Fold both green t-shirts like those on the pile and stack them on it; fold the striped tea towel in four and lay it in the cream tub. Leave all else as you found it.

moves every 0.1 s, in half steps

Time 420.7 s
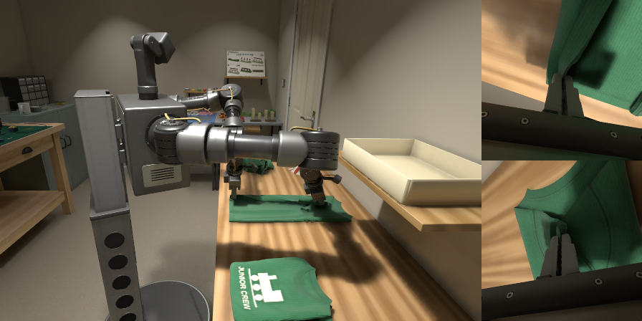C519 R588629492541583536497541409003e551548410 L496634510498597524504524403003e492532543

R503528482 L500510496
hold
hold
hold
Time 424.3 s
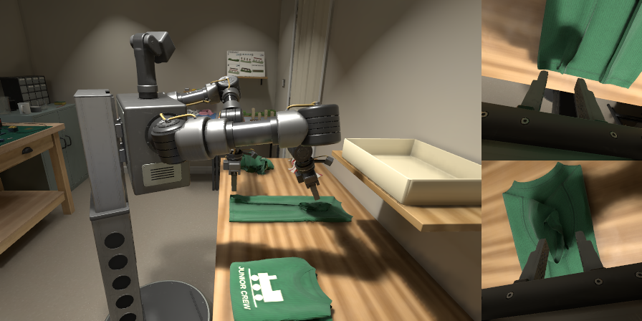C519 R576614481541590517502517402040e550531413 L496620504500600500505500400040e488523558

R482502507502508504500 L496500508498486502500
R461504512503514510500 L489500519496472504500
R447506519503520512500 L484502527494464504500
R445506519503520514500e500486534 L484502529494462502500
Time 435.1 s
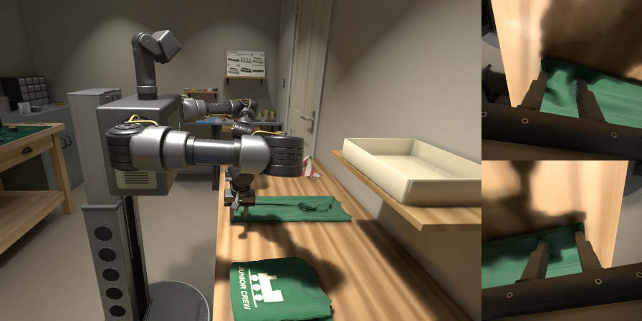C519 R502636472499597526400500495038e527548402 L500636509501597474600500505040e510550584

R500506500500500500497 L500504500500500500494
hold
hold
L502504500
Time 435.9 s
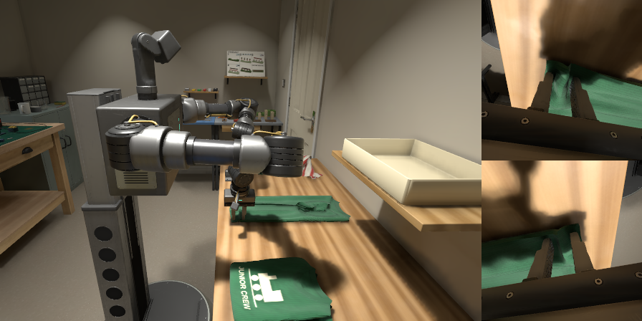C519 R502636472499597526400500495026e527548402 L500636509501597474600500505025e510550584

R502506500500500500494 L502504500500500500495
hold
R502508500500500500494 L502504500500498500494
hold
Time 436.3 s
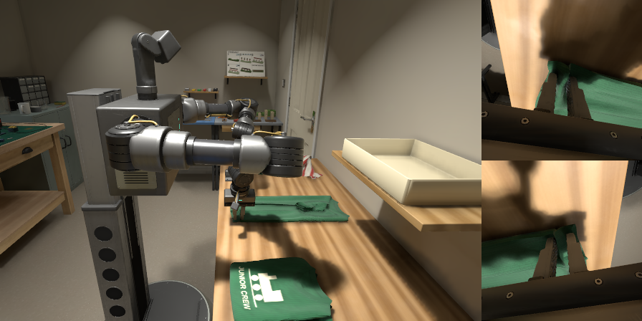C519 R502636472498597526400500495016e527548402 L500636509501597474600500505016e510550584

R502506500500500500494 L500506500500500500494
hold
R502506500500500500496 L500504500500500500496
hold
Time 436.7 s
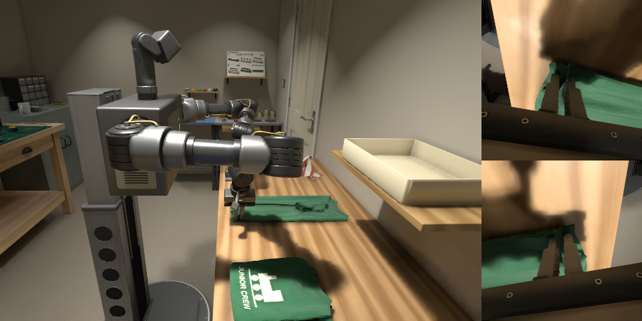C519 R502636472498597526400500494008e527548402 L500636509502597474600500505009e510550584

L500504500500500500495
L500506500500500500495
hold
L500504500
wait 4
L500506500
hold
hold
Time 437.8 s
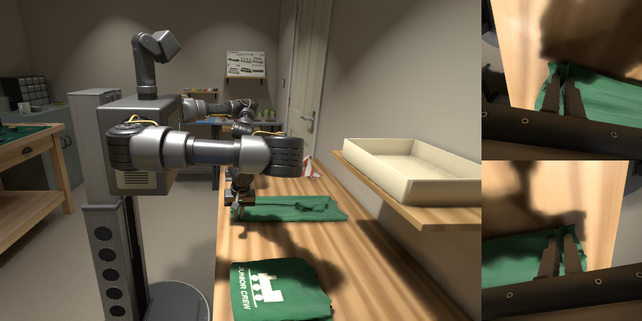C519 R502636472498597526400500494008e527548402 L501636509502597474600499506007e510550584

R500508500 L500504500
hold
hold
R500506498
hold
L500506500
hold
R500508500
L500504500
R500506500
hold
hold
hold
L500506500
hold
hold
L500504500
R500508500
hold
hold
R500506500
L500506500
hold
hold
L500504500
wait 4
L500506500
hold
R500508500
hold
R500506500 L500504500
hold
hold
L500506500
hold
hold
L500504500
hold
R500508500
hold
R500506500 L500506500
hold
hold
L500504500
hold
hold
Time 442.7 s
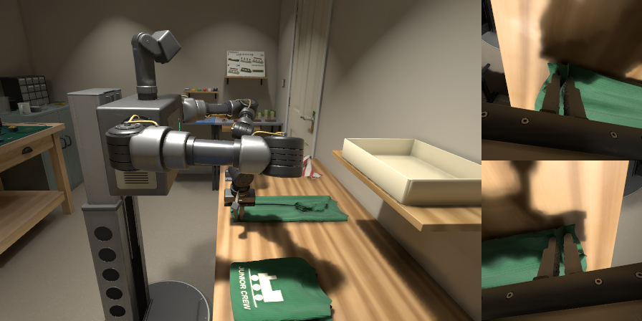C519 R502636472498597526400500494008e527548402 L501636509502597474600500506007e510550584

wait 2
R496496500 L494494500500500504500
R492486498500502504500 L490484501500500506500
R488476499500502506500 L486474501500502506500
R488468499500500506500 L486468499502502506500
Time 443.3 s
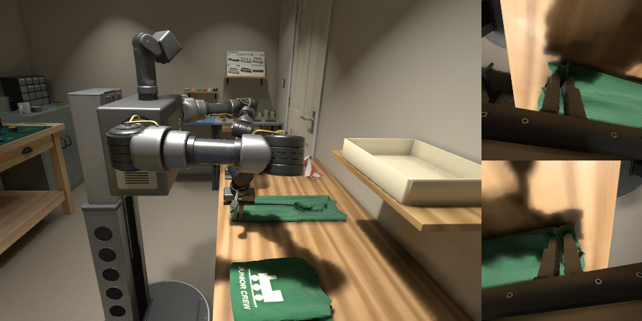C519 R501634472497597526400498495008e527547402 L499634509499597474600502505007e510548584

R486462501500500506500 L484462499502500506500
R486458499500500506500 L484458499500500508500
R484454499500500508500 L482454499499500510500
R482450499499500510500 L482450499499500512500
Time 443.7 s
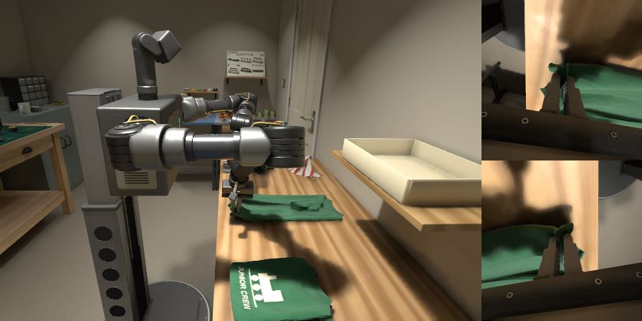C519 R499627472494596526400495495008e527541401 L497627509495596474600506505007e510542584

R478446499499500512500 L480444499499500512500
R478442499499500512500 L478442497499500512500
R480436499499500512500 L480436497499500512500
R480434499499500512500e491448487 L482436499499502512500e485446509
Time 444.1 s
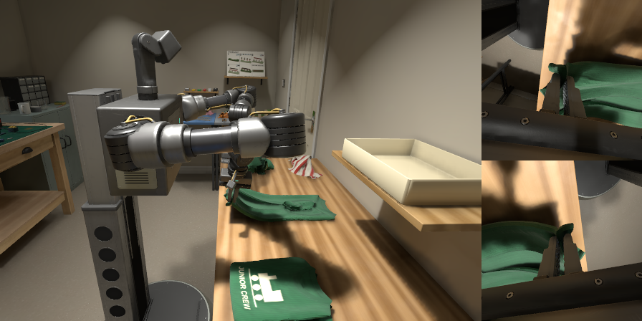C519 R494615472486596525401487495008e526533400 L492615508488596474599514505007e508533585

R484436499499500512500e489450485 L486434499499502512500e483446511
R488438501499500512500e489454485 L488436499499500512500e481452511
R494438500499500512500 L492438498499500512500e483460511
R496438500499500512500 L496438498499500512500e481460511
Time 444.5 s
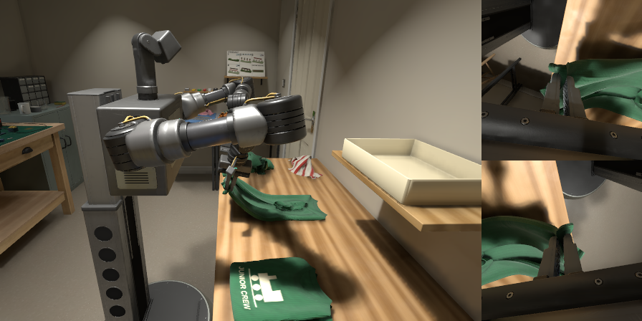C519 R492604472479595525402479496008e524524397 L490603508481594474598522505007e505524587

R498438500499500512500 L498438500499500512500e481462511
R498438500499500512500 L498438500499500512500e479462509
R498438500499500510500 L500438500499500510500
R498438500499500510500 L500440500499500510500
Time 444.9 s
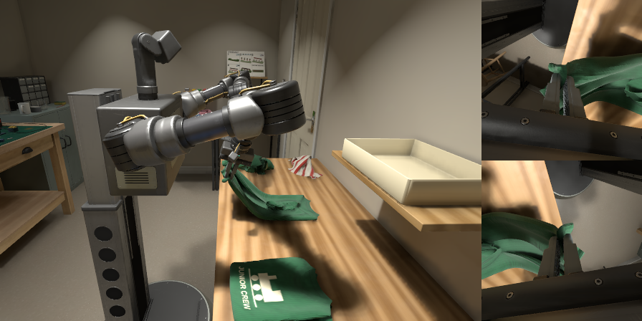C519 R492592472472593525404472496007e521517393 L490591508474593473596529505007e501516589

R500438500499498510500 L502438498499500510500
R502440502499500510500 L500442500499500512500
R500460500500500508500 L502460500
R500482500 L500482500
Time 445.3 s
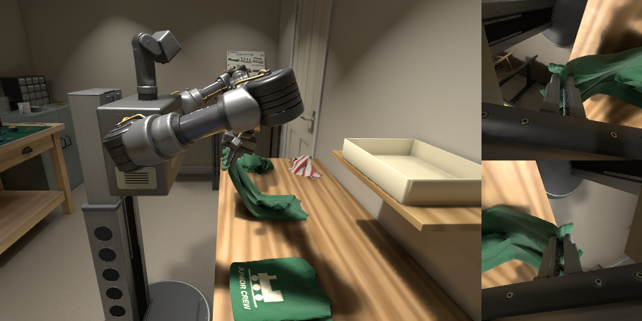C519 R492581472467591524406467496007e519512391 L490581508468591473594534505007e498511590

hold
hold
hold
hold
hold
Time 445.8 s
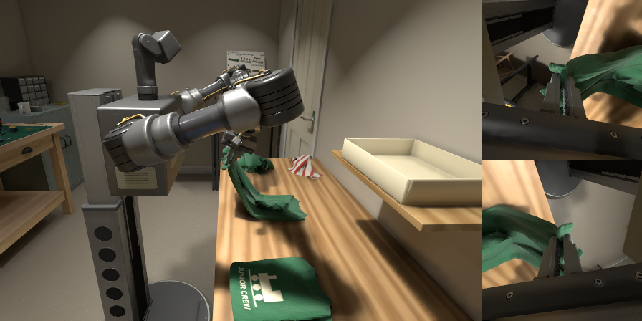C519 R492581472466591524406466496007e519512391 L490580508468591473594535505007e498511590

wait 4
R514510505498498498500 L514512505502500498500
R532522508496498498500 L528522508504502498500
R546530509494498496500 L541532510506502496500
R552530507496498496500 L548532509504502496500
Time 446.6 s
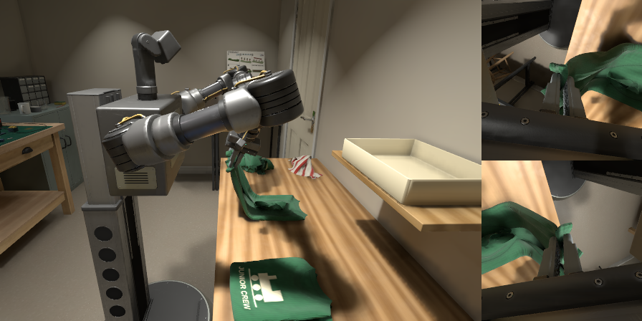C519 R496584473467592522406467495007e520513394 L494584509469592475594533505007e500513588

R554528505498498494500 L554530505502500494500
R558528503500500494500e503504510 L558528503500500492500
R560528503500500492500 L560528501500500492500
R564528504500500492500 L564528504500500492500e513506483
